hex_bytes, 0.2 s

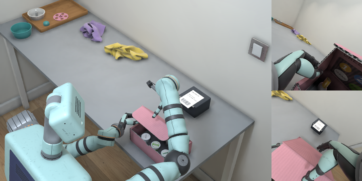R 108 1093 1079, -40 91 -11, 71 38 59, 81, tips 12 -10 103, 18 89 104, 3 90 105. L 19 1204 1156, 95 22 23, 23 0 -97, 1, tips 13 -32 104, 17 -45 105, 3 -45 105. Base. Camera 2070, 0 67 75, 100 0 0

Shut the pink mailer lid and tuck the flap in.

8038018898858097E4000800800800800800800800800800800800800800800800FFC800800800800800800800800800800800800
